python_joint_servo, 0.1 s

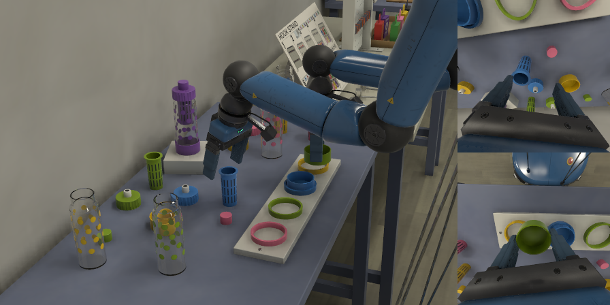R joints -19 -3 104 -1 -101 7, 399 -108 87, 0 -1 -100, -21 98 -1, 63. L joints -14 12 90 1 -86 -4, 557 91 120, 27 -9 -96, 30 95 -1, 82. Torso joints 768. Base. Camera 2 1284 793, 37 -82 -44, -92 -39 -4
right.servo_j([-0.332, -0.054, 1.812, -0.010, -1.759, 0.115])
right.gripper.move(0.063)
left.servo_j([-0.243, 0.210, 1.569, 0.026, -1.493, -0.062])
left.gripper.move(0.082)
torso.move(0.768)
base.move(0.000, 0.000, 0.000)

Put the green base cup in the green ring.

right.servo_j([-0.458, 0.018, 1.737, -0.001, -1.753, 0.099])
right.gripper.move(0.053)
left.servo_j([-0.172, 0.272, 1.471, 0.017, -1.441, -0.048])
